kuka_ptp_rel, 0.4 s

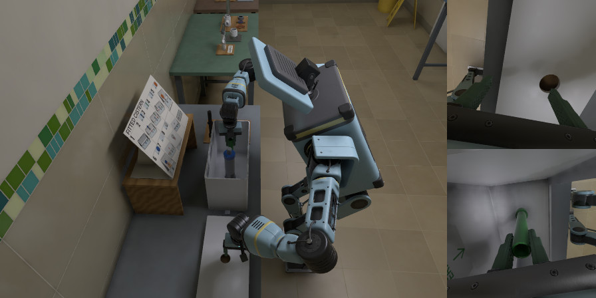R joints 116 38 -97 117 83 -83 -16, 436 -137 162, 0 0 -100, -100 -10 0, 25. L joints 119 82 -119 120 -106 64 -50, 369 420 72, 1 -1 -100, 100 -1 1, 98. Torso joints 371. Base. Camera 338 1028 1264, 8 -71 -70, -100 -8 -4

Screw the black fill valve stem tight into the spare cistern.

R: PTP_REL {A1 0.21, A2 0.01, A3 0.19, A4 0.01, A5 0.31, A6 -0.21, A7 -0.05}
R: GRIP(38.0)
